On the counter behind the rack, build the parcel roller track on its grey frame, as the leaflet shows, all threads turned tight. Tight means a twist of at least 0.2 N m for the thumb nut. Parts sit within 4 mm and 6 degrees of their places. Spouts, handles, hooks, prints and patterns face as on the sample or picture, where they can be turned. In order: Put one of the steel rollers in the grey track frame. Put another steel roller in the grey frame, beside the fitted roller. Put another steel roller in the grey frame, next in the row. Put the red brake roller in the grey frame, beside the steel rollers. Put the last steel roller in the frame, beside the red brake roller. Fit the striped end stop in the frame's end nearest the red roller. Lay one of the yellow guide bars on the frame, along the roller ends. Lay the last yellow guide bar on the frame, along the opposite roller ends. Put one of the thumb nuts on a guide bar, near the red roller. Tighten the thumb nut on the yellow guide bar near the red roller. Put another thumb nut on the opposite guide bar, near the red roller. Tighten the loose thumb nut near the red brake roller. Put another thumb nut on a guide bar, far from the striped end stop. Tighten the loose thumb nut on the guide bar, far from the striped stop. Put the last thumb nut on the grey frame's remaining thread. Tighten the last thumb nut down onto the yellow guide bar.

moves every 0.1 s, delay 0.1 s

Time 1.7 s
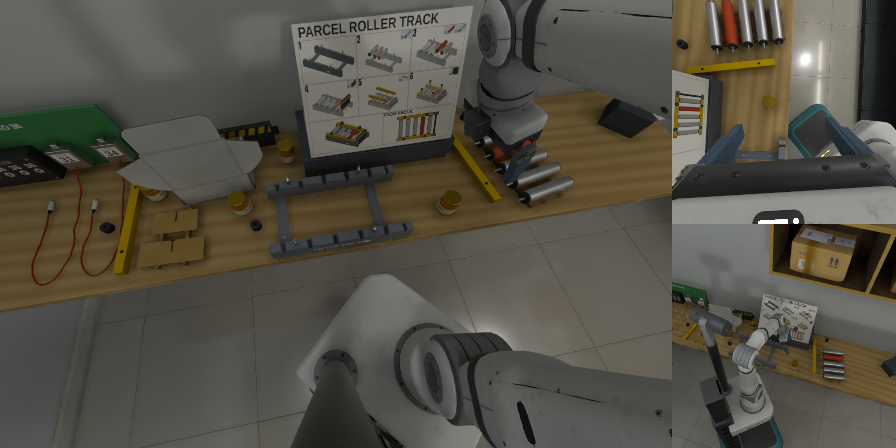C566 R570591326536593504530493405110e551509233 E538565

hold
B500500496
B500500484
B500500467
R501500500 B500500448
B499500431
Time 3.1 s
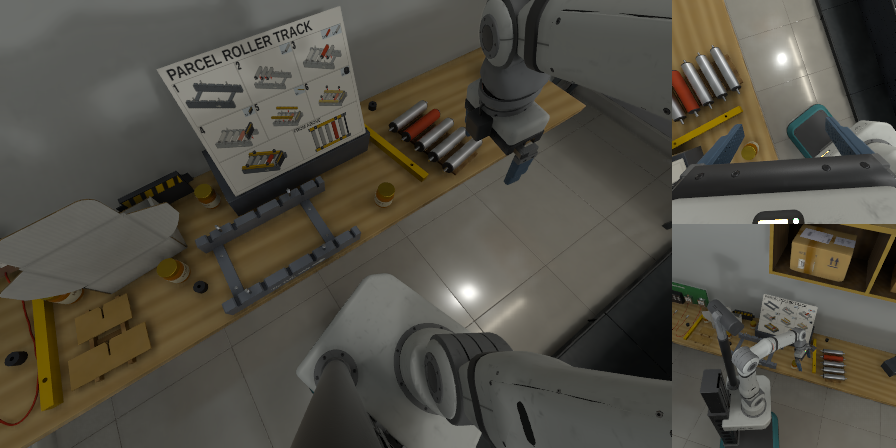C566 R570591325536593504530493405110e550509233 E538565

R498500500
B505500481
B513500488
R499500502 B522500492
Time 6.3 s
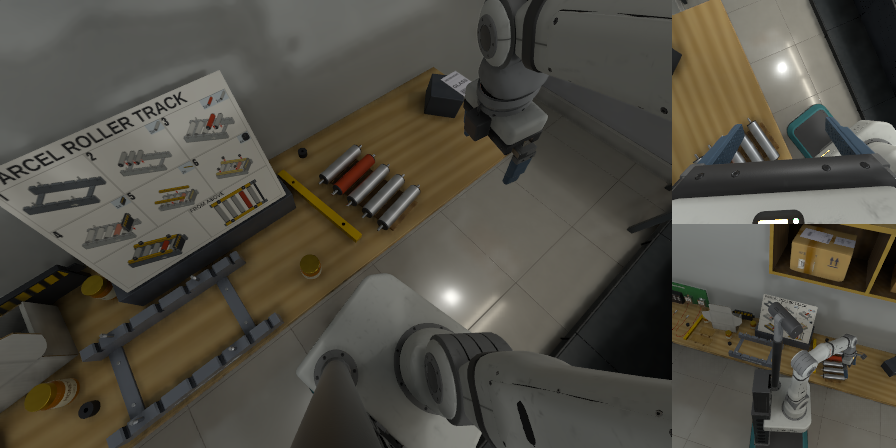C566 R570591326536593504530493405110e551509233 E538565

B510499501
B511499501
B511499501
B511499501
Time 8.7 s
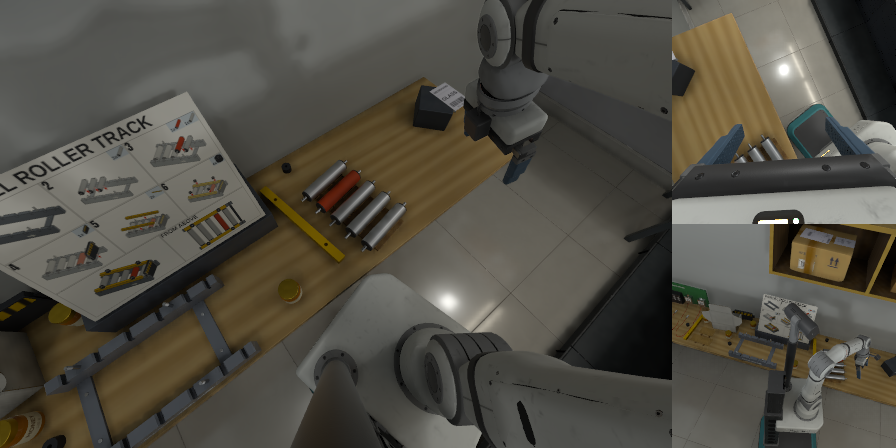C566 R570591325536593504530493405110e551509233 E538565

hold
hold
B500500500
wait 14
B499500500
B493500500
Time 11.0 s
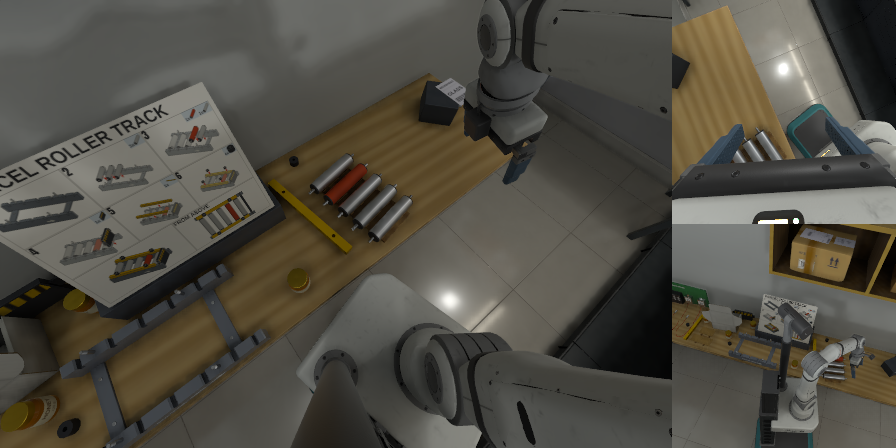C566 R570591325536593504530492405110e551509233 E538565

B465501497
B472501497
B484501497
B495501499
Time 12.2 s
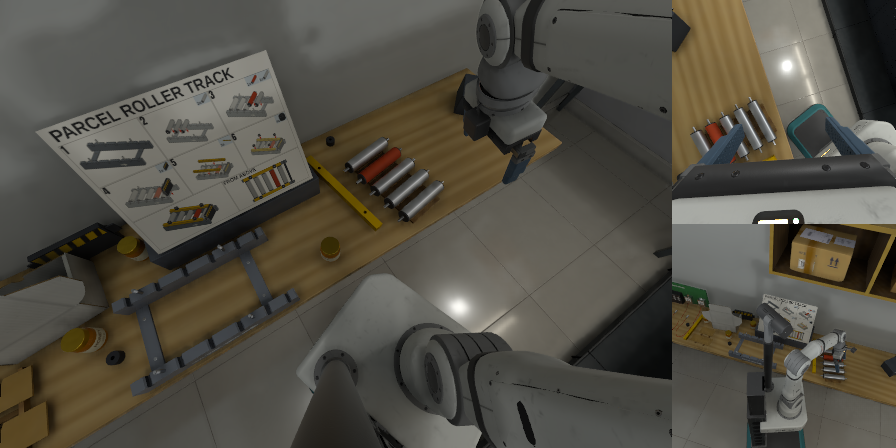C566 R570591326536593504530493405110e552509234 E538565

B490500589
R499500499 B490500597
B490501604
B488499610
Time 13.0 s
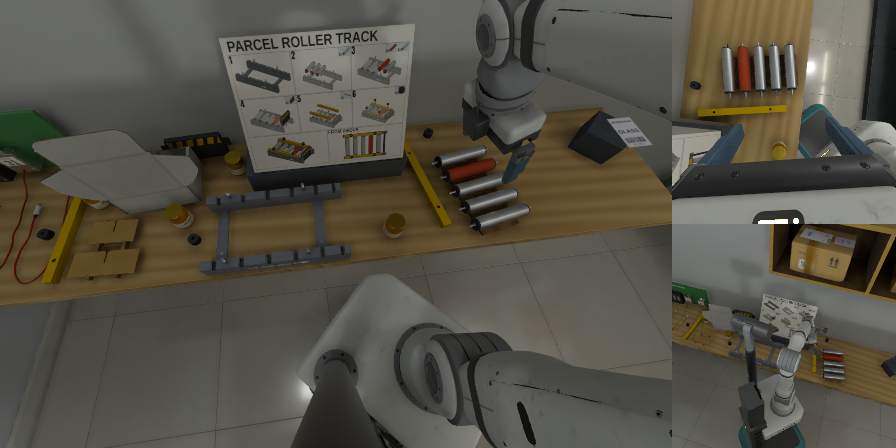C566 R569591325536593504531492405110e552509232 E538565

B487500610
B489501609
B485495599
B487496596
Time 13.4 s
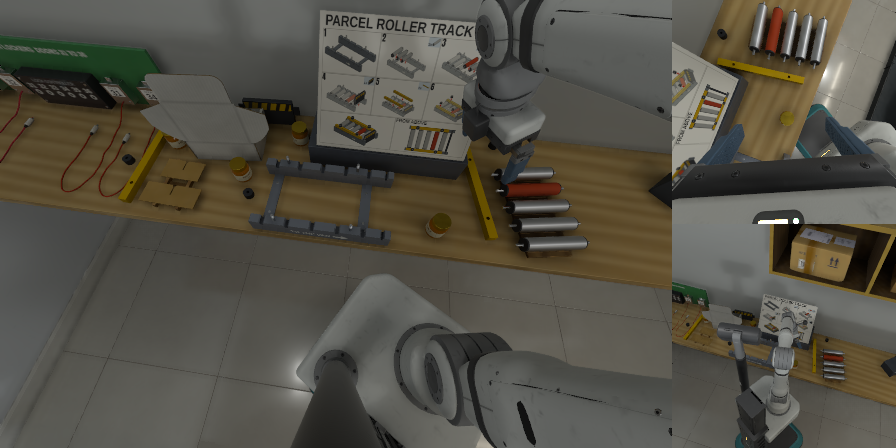C566 R569592325536593503531491405110e552509232 E538565

B491501590
B489496582
B489494575
B492497567
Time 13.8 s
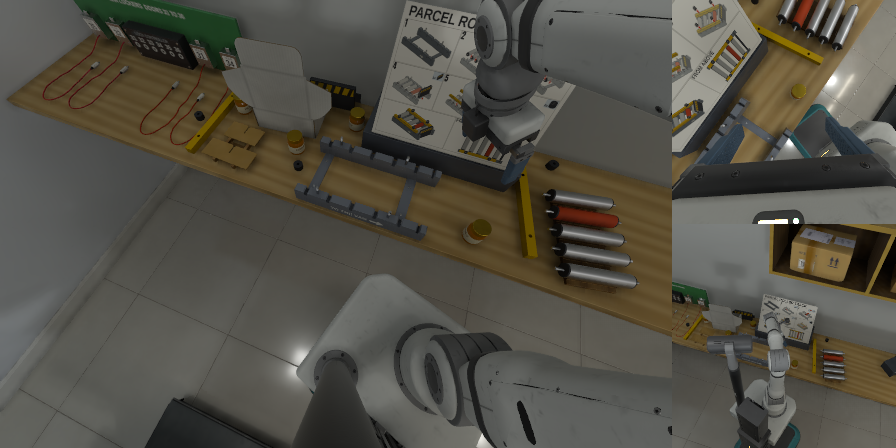C565 R569591326536593504530492405110e552509235 E538565

R499503507 B492497562
B492494552
B495496545
R501501503500501500500 B497496539
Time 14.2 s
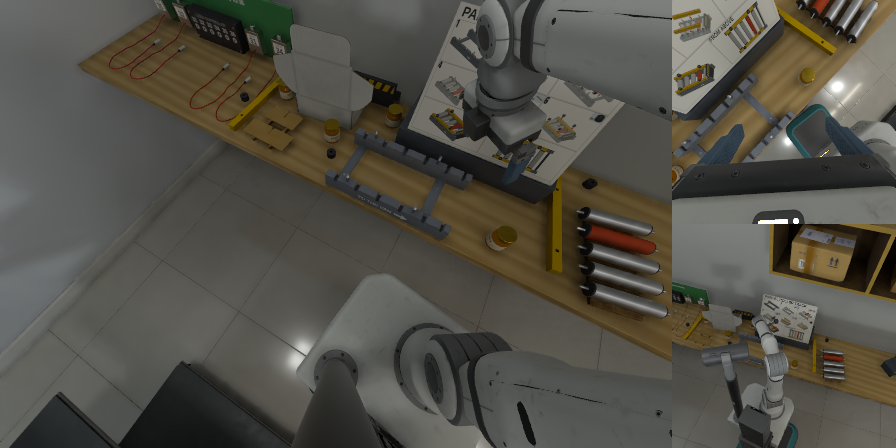C565 R569590326536593505531493405110e551509235 E538565

B497494528
B499494520
B498495512
B488494508
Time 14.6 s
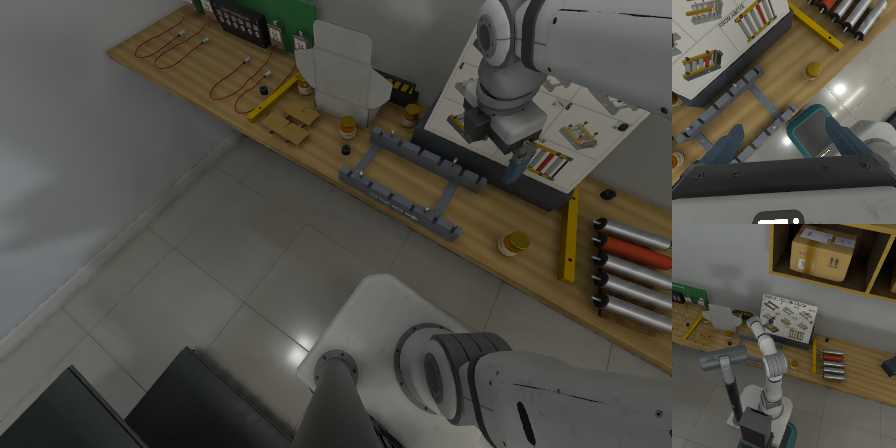C565 R570590326536593504530493405110e551509234 E538565

R500500499 B476494504
B467497491
B465498487
B469499487
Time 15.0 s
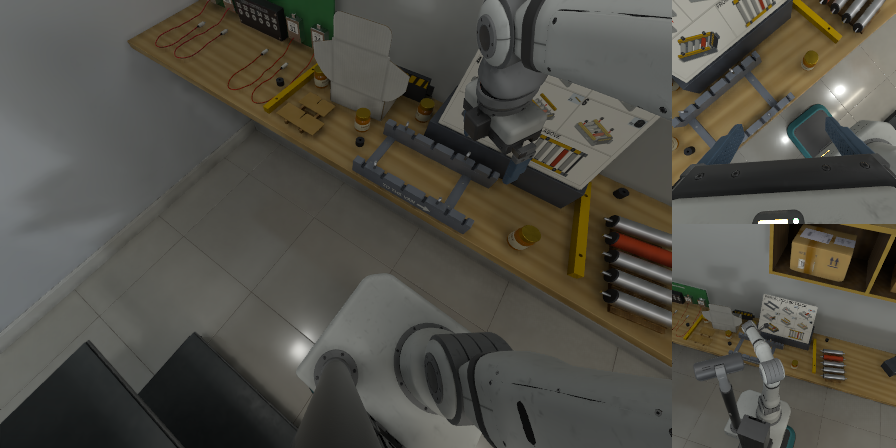C566 R570591326536593504530492405110e553509235 E538565

B479499487
hold
hold
hold
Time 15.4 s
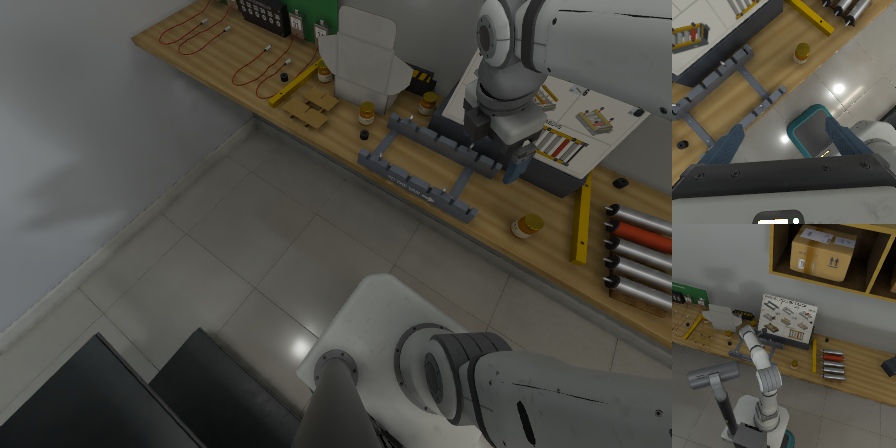C565 R570591326537593504530493405110e551509234 E538565

hold
hold
hold
hold
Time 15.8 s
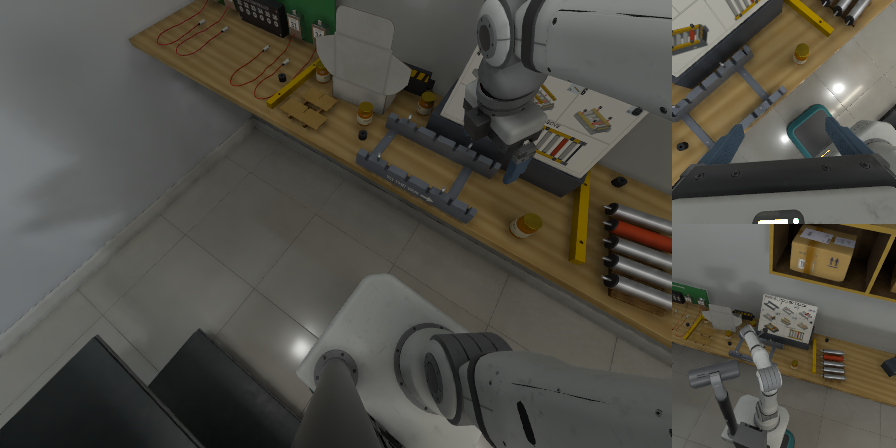C566 R570591326536593504530493405110e551509234 E538565

hold
hold
hold
B500500500 E496498
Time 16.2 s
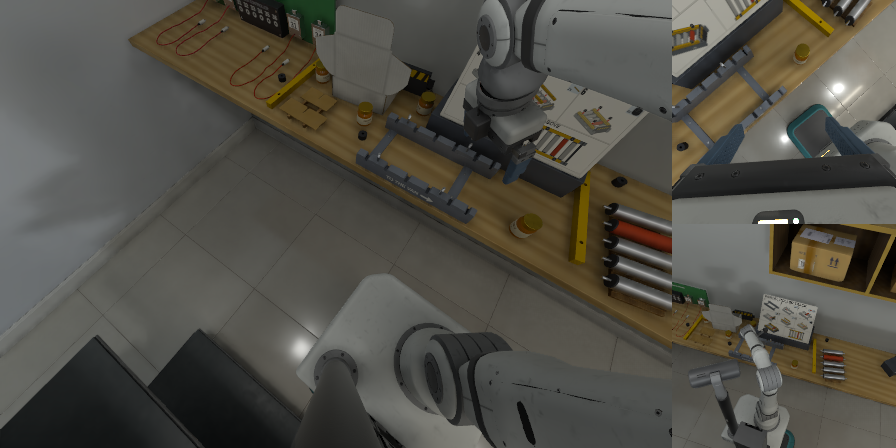C566 R570591326536593504530492405110e551509233 E538565

E477489
E447474
E413458
E387446
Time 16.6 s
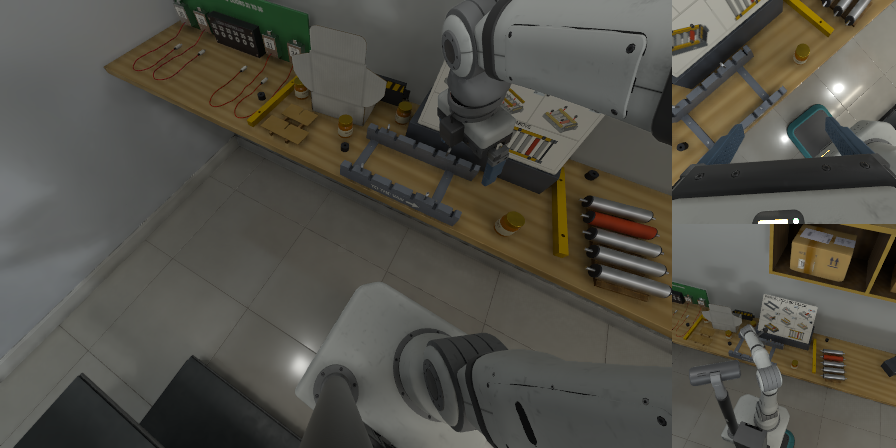C562 R557592333536593509542492409110e551510239 E531562

E374440
E379442
E399452
E433468
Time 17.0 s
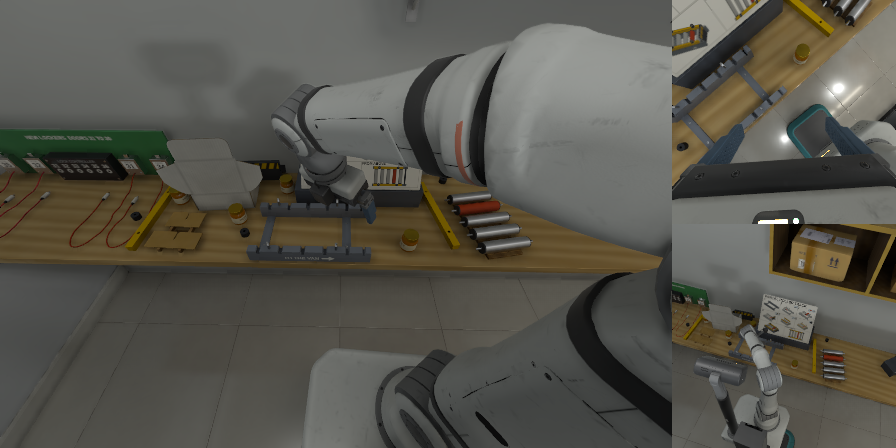C548 R500596344527593525581492442110e541515260 E501547

hold
hold
hold
hold
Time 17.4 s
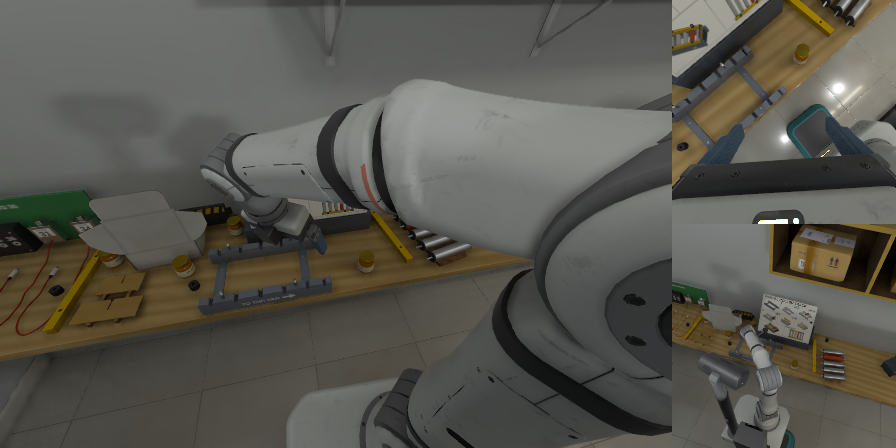C543 R481598341522593529590492457110e536516265 E491543

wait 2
R506503504502501499460
R514507508504503498460
R524511514507505497460
R532515519510507496460
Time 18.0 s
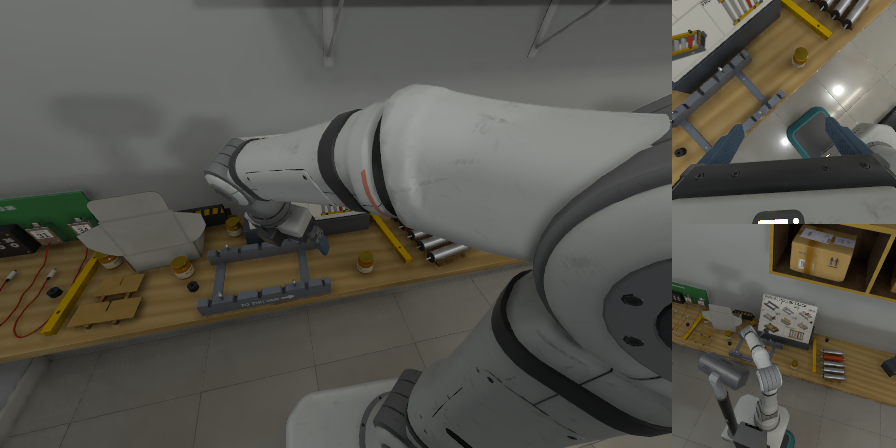C543 R483600343524592532589492455108e536516265 E491543

R540519523512509495460
R544520525513509494460
R546521525512509493463
R546521525511509493500
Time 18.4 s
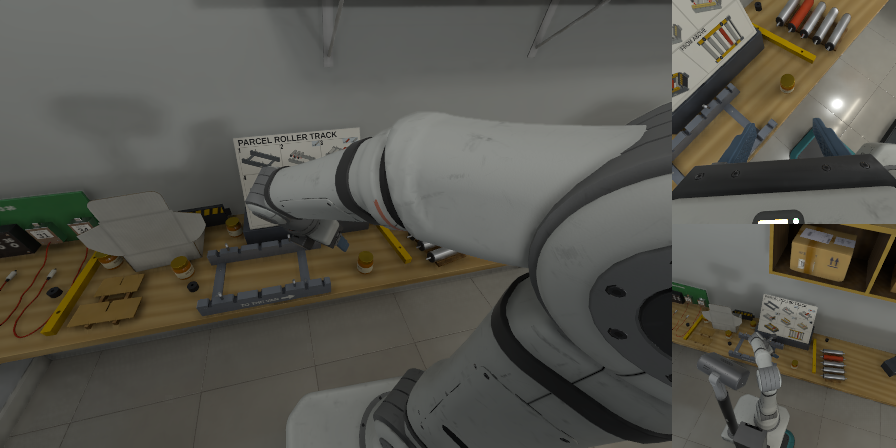C543 R500607353535584543583495444072e535516265 E491543

R546521524510510493500
R546521523509510494500
R546522523508509495500
R546522522506509495500
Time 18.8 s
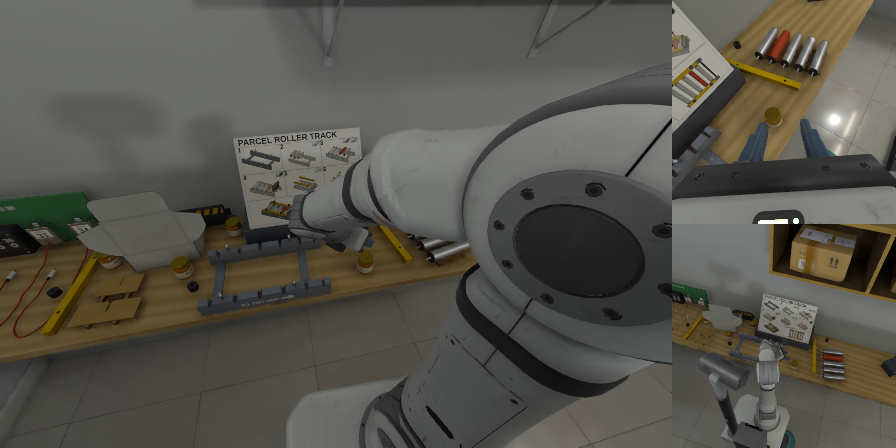C543 R520617363549573548573496432044e530516272 E491543

R545522521505509496500
R545523521504509497500
R546524520503509498500
R545525520502509499500
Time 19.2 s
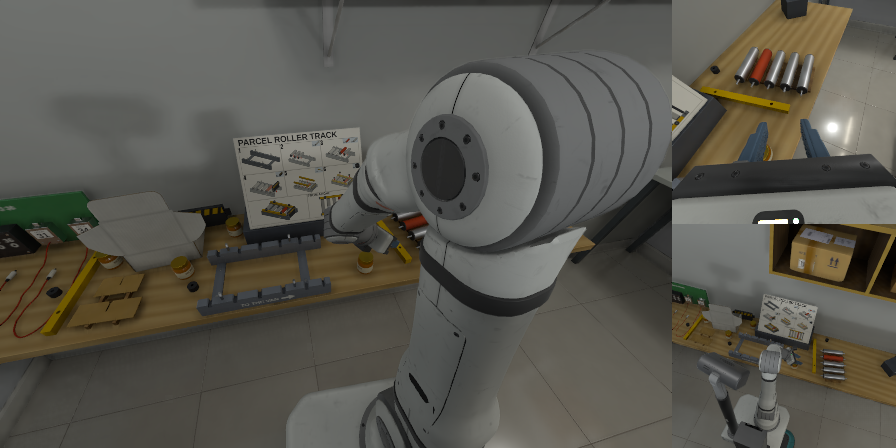C543 R540627372559567546563498422044e526518286 E491543

R545525519501509499500
R545525519501509500500
R545525519501508500500
R545525518501508500500
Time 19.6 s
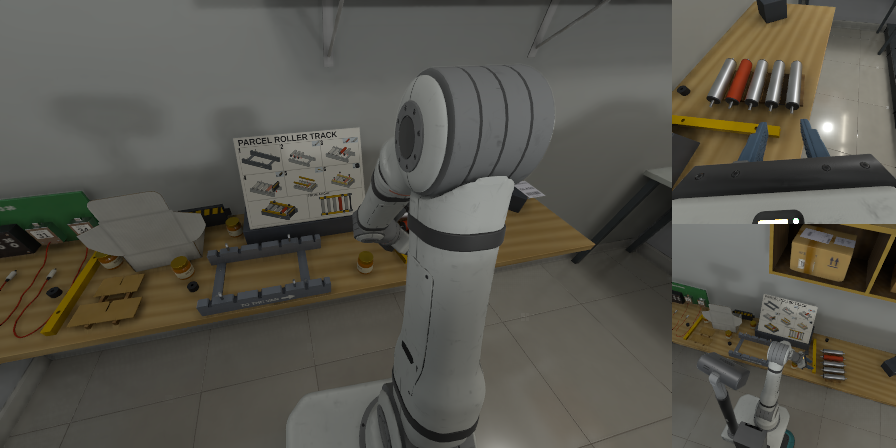C543 R558637379564565539553498416044e528523304 E491543

R543525517501508500500
R539523515500507500500
R531518512500505500500
R522512509501504500500
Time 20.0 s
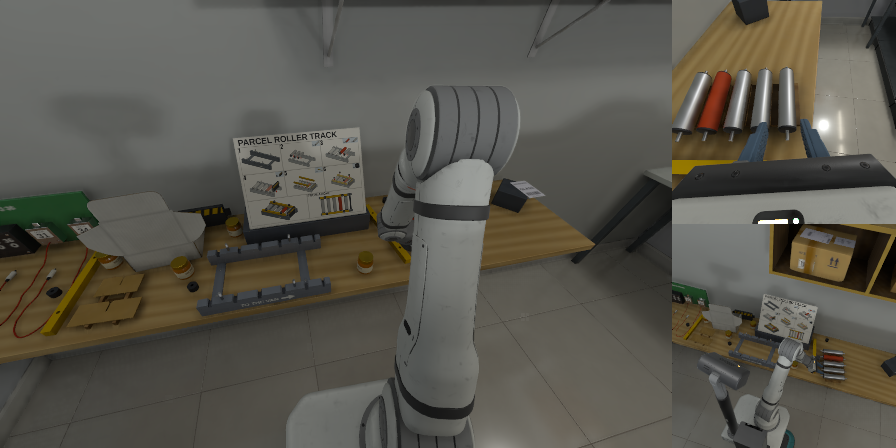C543 R578649387569566531542499409044e535531320 E491543

R513507505
R507504503
R503501501
hold
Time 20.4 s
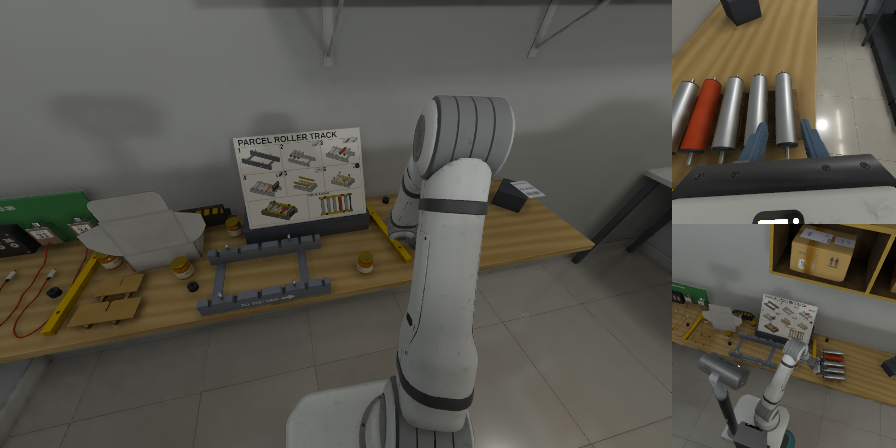C543 R585653390570566529539500408044e538534325 E491543

hold
hold
R505504502500501500500
R511510504
R517516506
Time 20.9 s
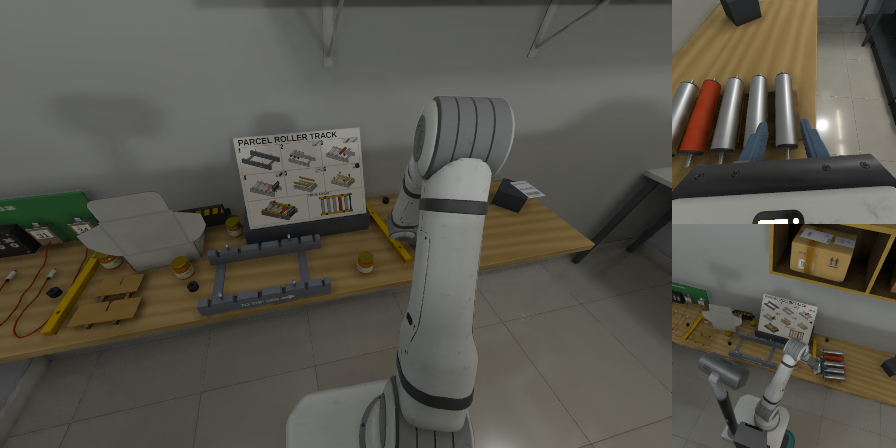C543 R586654390570565529538500408044e539535326 E491543

R520519508500501501500
R521520508
R520519508500500500500
R516515506
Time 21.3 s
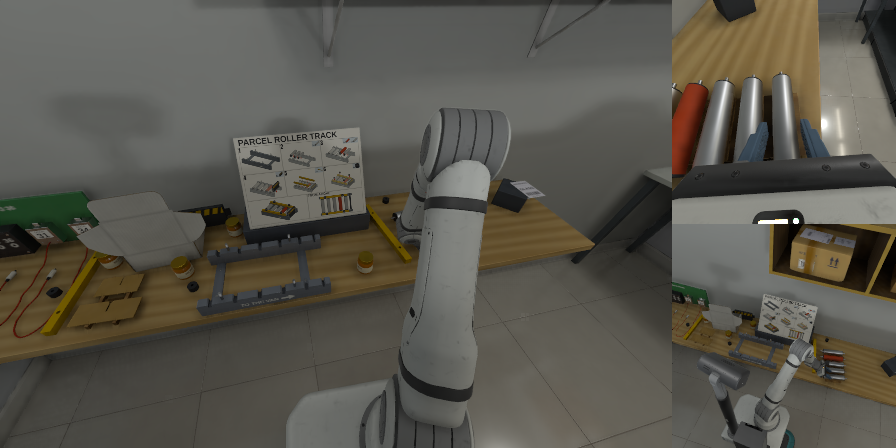C543 R593661393570566528537500407044e544541333 E491543

R511510504
R507506503
R504504502
hold
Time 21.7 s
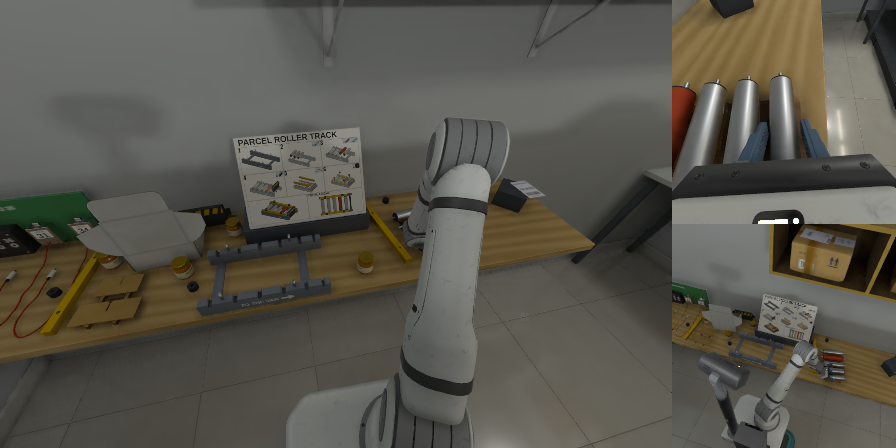C543 R600667395570566528537500407044e548545337 E491543

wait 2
R500500500
R500500500500500500460
R500500500500500500460
R500500500500500500460
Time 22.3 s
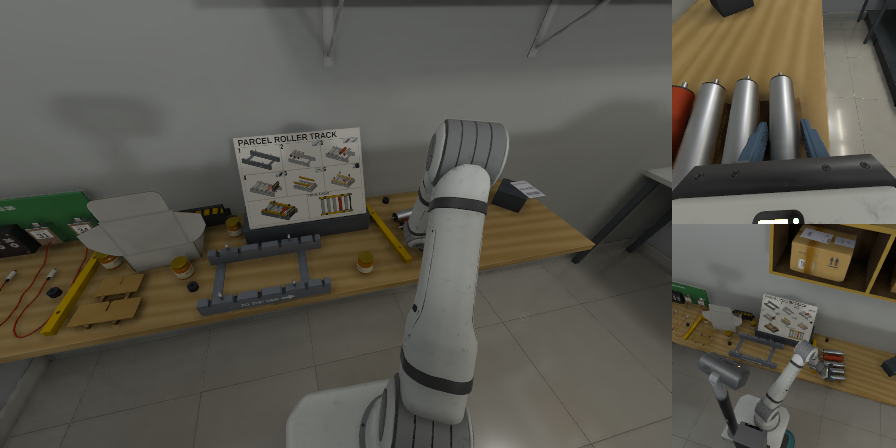C543 R600668396570566528537500407044e549546337 E491543

R500500500500500500462
hold
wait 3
R500492500
R499483500
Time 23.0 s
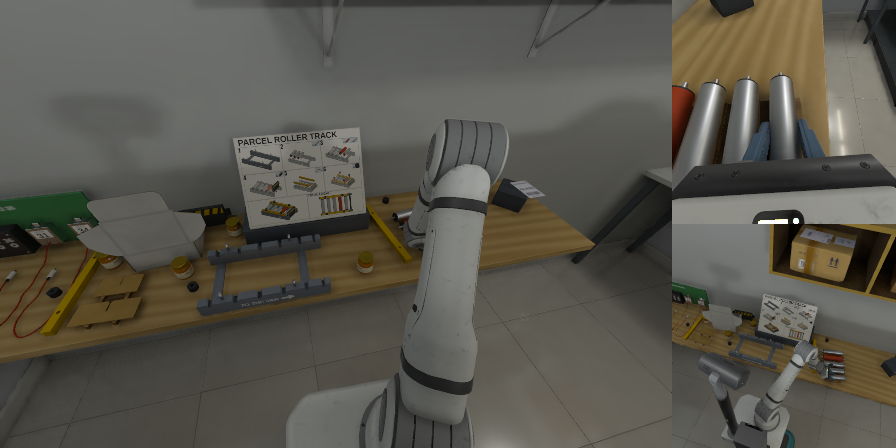C543 R600668396570566528537500407037e549546337 E491543

R495472498500499500500
R487466497500497500500
R470469496500494500500
R455477494500491500500
